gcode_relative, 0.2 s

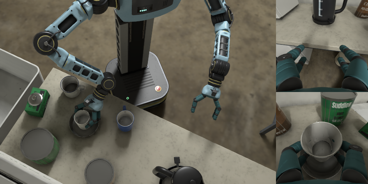R 441 -440 64, 44 -70 -57, -84 -54 1, 54, tips 19 -36 131, 19 34 131, -19 34 131, -19 -37 131. L 589 101 79, 66 -51 -55, -61 -79 0, 88, tips 19 52 131, 19 -52 131, -19 -52 131, -19 52 131. Camera 878 -375 1354, -35 16 -92, 33 94 4

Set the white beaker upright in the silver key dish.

T1 G91 G1 X0.2 Y-0.5 Z-5.5 A0.0 B0.0 C0.0 S38.7
T2 G91 G1 X0.0 Y0.0 Z0.0 A0.0 B0.0 C0.0 S87.9
